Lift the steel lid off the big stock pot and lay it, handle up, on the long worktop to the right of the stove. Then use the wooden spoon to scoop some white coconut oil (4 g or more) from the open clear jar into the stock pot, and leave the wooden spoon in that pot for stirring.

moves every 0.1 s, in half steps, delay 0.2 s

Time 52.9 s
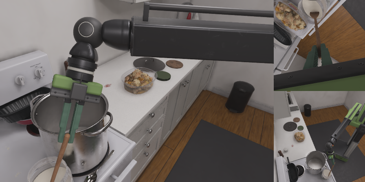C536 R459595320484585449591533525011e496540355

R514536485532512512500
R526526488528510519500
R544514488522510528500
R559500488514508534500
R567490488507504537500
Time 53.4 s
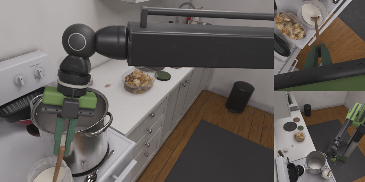C536 R459600317480592467593529524011e498540341

R568482490504500536500
R570478490502498535500
R572474493501494537500
R573470495505488538500
R574468500511482540500
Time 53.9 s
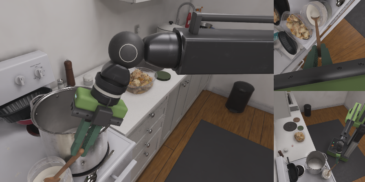C536 R471596314458587474584548524011e523540336

R568474506520476538500
R561480511526472535500
R552488515532470530500
R545494517535468525500
R540496520537468524500
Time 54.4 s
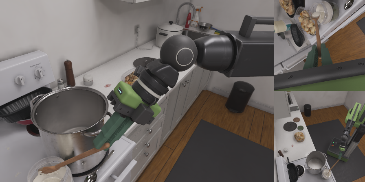C536 R484589315441576474567565537011e548540336

R536496521539468524500
R536496521539468524500
R536494523539468524500
R538492530540470522500
R537490544539472524500
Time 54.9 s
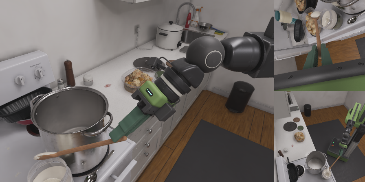C536 R492586318433571478545562565011e561540337

R537490575534480521500
R534492607529488517500
R526498636516502512500
R517502650505514505500
R508508634496520501500
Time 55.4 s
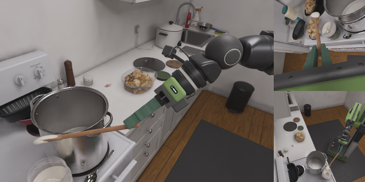C536 R499582328427566483525549584011e573540343

R505510604494520501500
R503512565
R502510533
hold
hold
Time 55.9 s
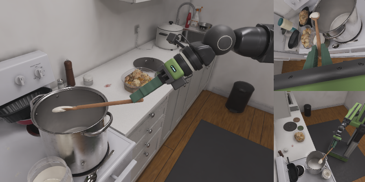C536 R501581351424565490531549581011e577540357

R500510502
hold
hold
hold
hold
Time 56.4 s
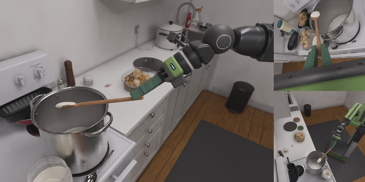C536 R501581353424565491532549581011e577540359

hold
hold
hold
hold
hold
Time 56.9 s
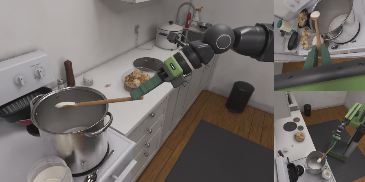C536 R501581353424565491532549581011e577540359

hold
hold
hold
R500512502
R496514509492502498500
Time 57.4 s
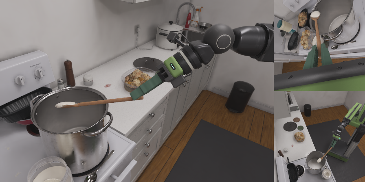C536 R501581353424565491532549581011e577540359

R489518518485506494500
R482522533474512489500
R475524545464516487500
R470526554459520484500
R467524558455522483500
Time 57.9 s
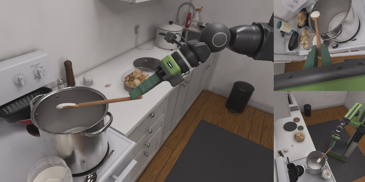C536 R500582354426566489535553577011e574540361

R465524559455522481500
R462524561456522479500
R456530563459522475500
R447538563464524471500
R439546563470524464500
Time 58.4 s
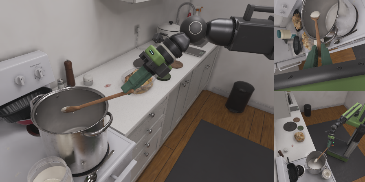C536 R494585365432570479552566554011e564540376

R433552564475524459500
R429554563477522457500
R427552562480522456500
R427548562482522454500
R428544561482522454500
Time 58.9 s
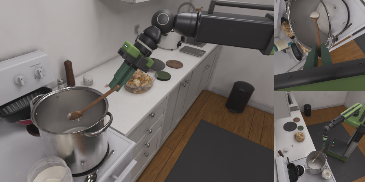C536 R482592376446580473574560531011e543540390

R427540562482520454500
R431534563482520456500
R448526559487518468500
R469520550493514480500
R488516540498512491500
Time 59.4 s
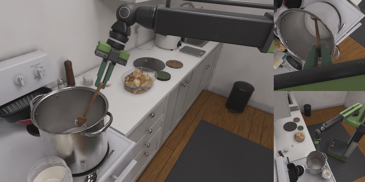C536 R469598388469589468592537513011e514539403

R503514530501512496500
R511514513502520499500
R519514497504530499500
R525514481504538499500
R527514474504542499500
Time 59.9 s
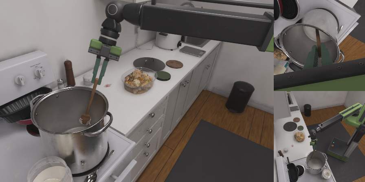C536 R465599396474591468596529503011e507540410

R526516469504544499500
R525516467505544497500
R521516464505544497500
R521514464505542497500
R517514463504542499500
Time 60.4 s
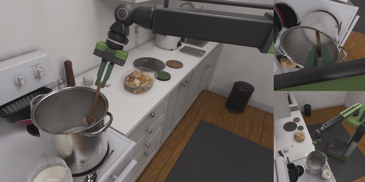C536 R470600391467592478594529479011e516540400

R515514463504542499500
R513514464502540499500
R511514462503540497500
R509514463502540499500
R508514461502538499500
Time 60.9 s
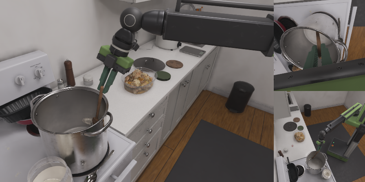C536 R473600384464593490585528455011e522539386

R501514463502534499500
R491514461502528499500
R476514463
R467512465
R471512474500502502500
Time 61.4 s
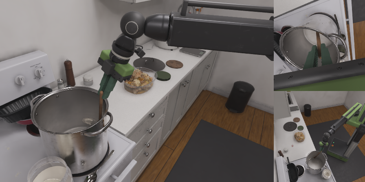C536 R474600377464593501572528437011e523539374

hold
hold
hold
hold
hold
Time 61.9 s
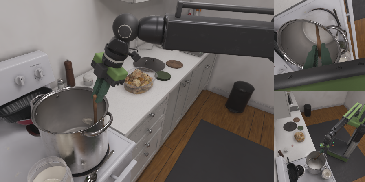C536 R470601372464593502570528434011e519540369

hold
hold
hold
hold
R501510504502492500500
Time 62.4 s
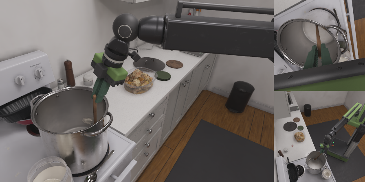C536 R470601372464593502570528434011e519540369

R503508511503482503500
R508506518505468505500
R510504525506458508500
R514504528506452508500
R512506528509448506500
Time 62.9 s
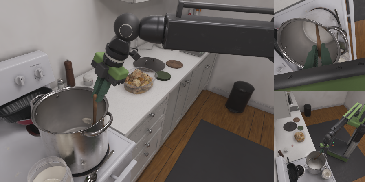C536 R470600373463593500574530440011e520540371

R509508521511448505500
R505512514514448501500
R501514506519448498500
R497518497521450497500
R492520490524450494500
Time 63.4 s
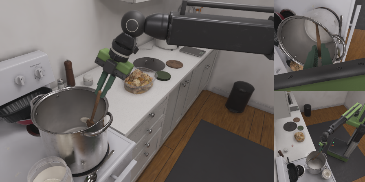C536 R472599378460591493588536468011e523540379

R489522485527452492500
R486522480529454491500
R484522480531456491500
R481520475531456491500
R480518472533456490500
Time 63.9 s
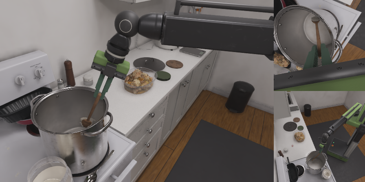C536 R471601376466594496594534504011e518539376

R480516471533458490500
R479512470536458488500
R479510470536458488500
R479508470536458488500
R477506470536460488500
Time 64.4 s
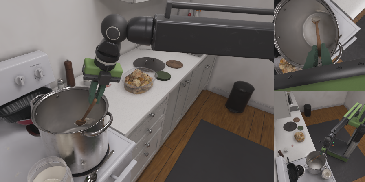C536 R467602371472596507590524536011e511540365

R477504468536460488500
R475500467536460488500
R475498469533460490500
R480498472529466491500
R484500480522474493500
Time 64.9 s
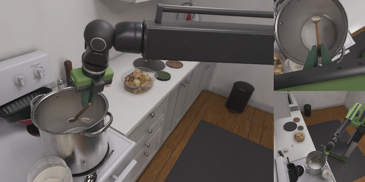C536 R463601365476594523578505563011e504540351

hold
R495506495
hold
R498510500502498500500
hold
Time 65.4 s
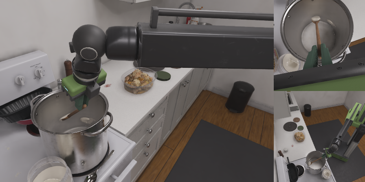C536 R460599361475591532566492574011e501540342

hold
hold
hold
hold
hold
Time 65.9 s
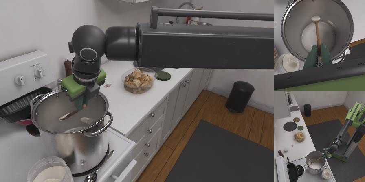C536 R460599361475591532566491575011e501540342

hold
hold
hold
hold
hold
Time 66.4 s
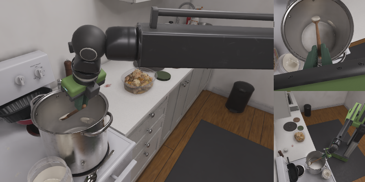C536 R460599361475591532566491575011e501540342

hold
hold
R503514505496506501500
R505518512489514502500
R509522521481524503500
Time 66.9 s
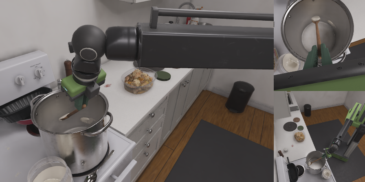C536 R460599361475591532566491575011e501540342

R513526530474534506500
R514526534469540507500
R514524536469542507500
R514522536468544506500
R514520534468544506500
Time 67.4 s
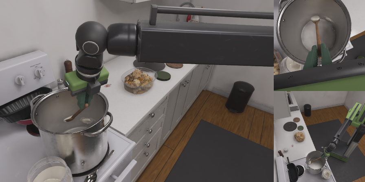C536 R461601365477594525576501565011e501540349

R514518534468544506500
R514516534468544506500
R512516534468544506500
R512512534467544508500
R512510534467544508500
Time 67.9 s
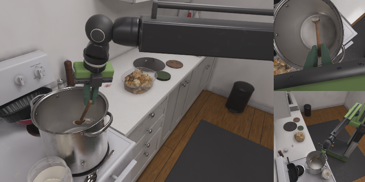C536 R464603371479597510591516538011e503539363

R512508536467544508500
R512504536468544506500
R512502536468544506500
R512500536468544506500
R511500538468544506500
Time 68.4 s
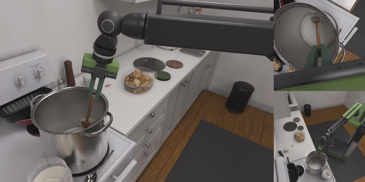C536 R466603378475597496597525506011e508540378

R515500541470544505500
R516502545475544502500
R517506541482538500500
R518510535490530498500
R517512525497522495500
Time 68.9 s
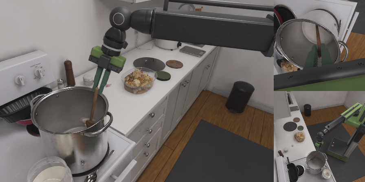C536 R468601385469594484593527473011e514540391

R517514516503516497500
R516514504505518497500
R516516492505524497500
R517516480505530495500
R517516471505536495500
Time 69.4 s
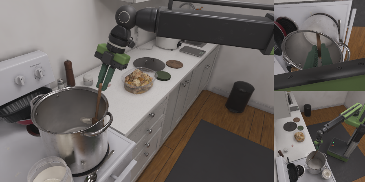C536 R471601389467593486587524458011e518539394

R516514467503538497500
R515514465502538499500
R511512462500538500500
R507512463498536500500
R498510467493532502500
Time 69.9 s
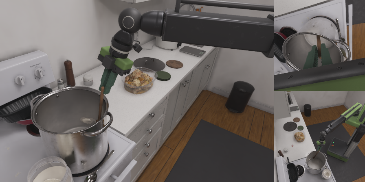C536 R474601385467594495577524440011e521539384

R490506475488526505500
R483504486484520508500
R483502492483514510500
R486504497
hold
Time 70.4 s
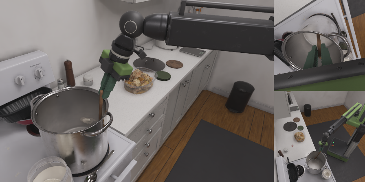C536 R474601379465594498563522425011e522540377

R496508499497502503500
hold
hold
hold
hold
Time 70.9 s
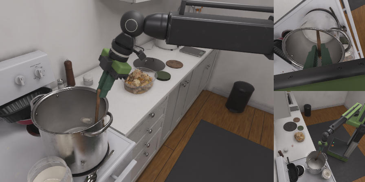C536 R472600378462592494559520422011e523540379

hold
hold
hold
hold
hold
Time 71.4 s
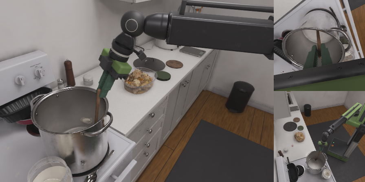C536 R472600378461592494559520422011e523540379

R500508508495500503500
R500502516488500507500
R503494532476500513500
R502484542469500517500
R504476550464500520500
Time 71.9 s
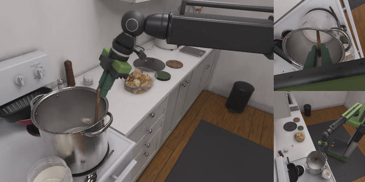C536 R472599379460592493559519421011e524540380

R502470552462502522500
R501472546467502519500
R502478535474502514500
R501490523
R501500513492500506500
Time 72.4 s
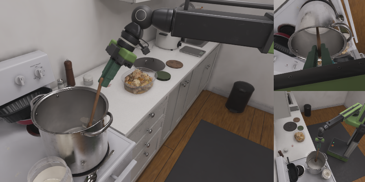C536 R473593387450583473557508418011e530540399

R501506504
hold
R500510500
hold
hold
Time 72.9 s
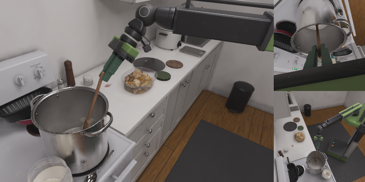C536 R473591390447578468556505417011e533540404

hold
hold
R500514500
R500524500e500512500
R500542500e500530500
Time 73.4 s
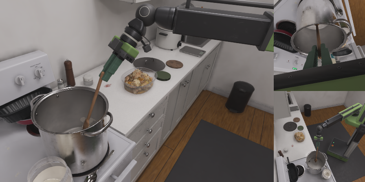C536 R473591390447578468556505417011e533540404

R500560500e498546500
R500578500e496558499
R500586500e494564499
R500586500e494564499
R500576500e501564502
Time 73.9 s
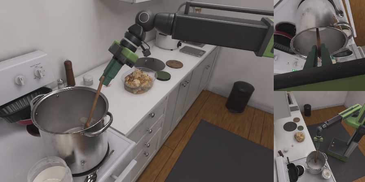C536 R473596390447578468556505417011e533545404

R500558500e503552503
hold
hold
hold
hold
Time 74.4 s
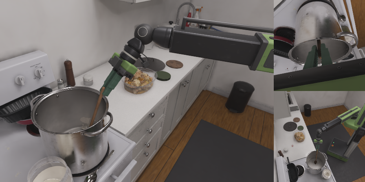C536 R473607390446578468556505417011e533556404

R498512500500500500500
hold
hold
hold
hold
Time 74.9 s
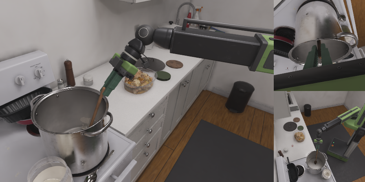C536 R473607390446578468556505417011e533557404

R500512500500500500516
hold
hold
hold
R501510502500500500511
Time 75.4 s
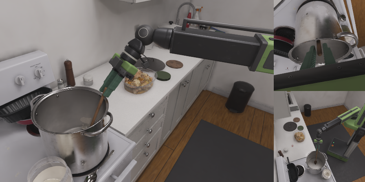C536 R473607390446578468556505417027e533557404

R505504503497500503500
R511496507494500509500
R518480511490500516500
R527468515486500523504
R540458522483500527500
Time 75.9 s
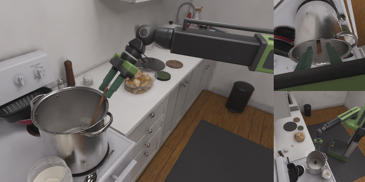C536 R473606390445577467556505417038e534557405

R554452530482500531515
R571448538482500531500
R586446546482500531515
R597446550483500529500
R597450550483500527506
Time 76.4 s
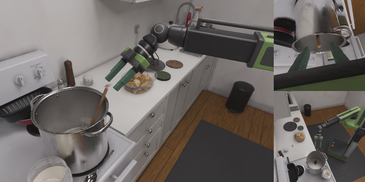C536 R481597394434563460555506417057e549557412

R582460543487500521500
R562472532490500516500
R536488519
hold
hold
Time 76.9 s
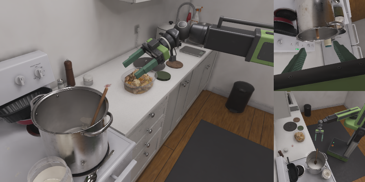C536 R498587403424547455554506416077e570557421

hold
R500510500
hold
hold
hold
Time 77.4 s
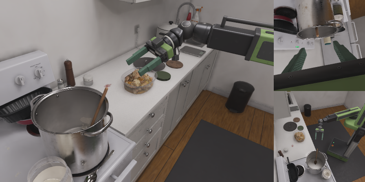C536 R500585404423545454554506416077e573557423

hold
hold
hold
hold
hold
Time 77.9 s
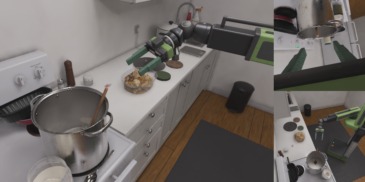C536 R500585404423545454554506416077e573557423

hold
hold
hold
hold
hold
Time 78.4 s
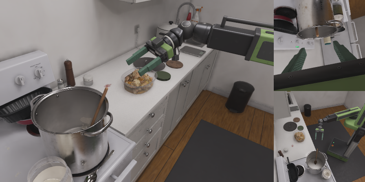C536 R500585404423545454554506416077e573557423

hold
hold
hold
hold
hold
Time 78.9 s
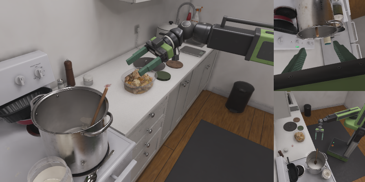C536 R500585404423545454554506416077e573557423

done
